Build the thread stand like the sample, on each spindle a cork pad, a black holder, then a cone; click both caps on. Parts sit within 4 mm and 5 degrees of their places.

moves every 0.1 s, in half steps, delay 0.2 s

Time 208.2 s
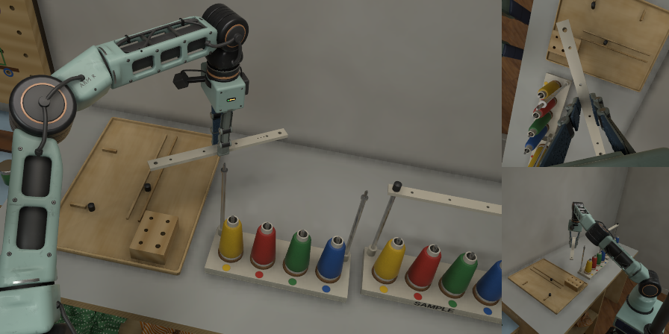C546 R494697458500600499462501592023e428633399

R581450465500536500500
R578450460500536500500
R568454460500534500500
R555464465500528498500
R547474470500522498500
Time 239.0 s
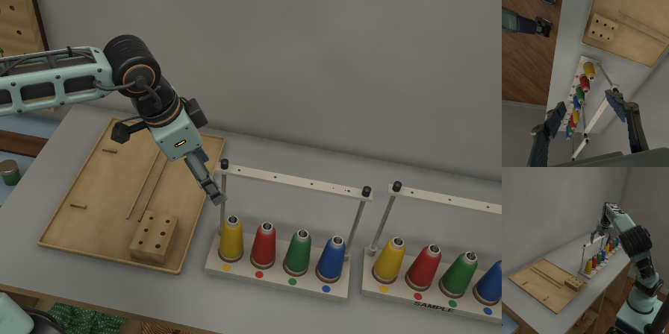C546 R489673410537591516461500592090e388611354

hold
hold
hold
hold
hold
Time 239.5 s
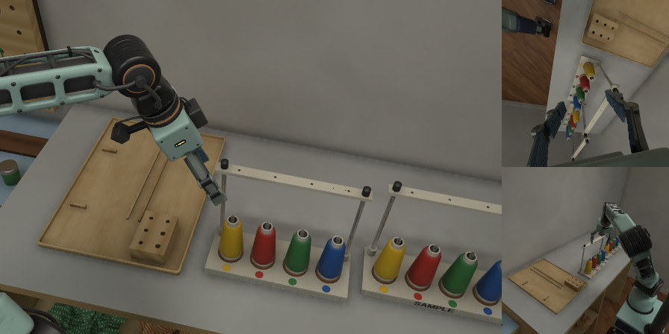C546 R489673410537591516461500592090e388611354

done
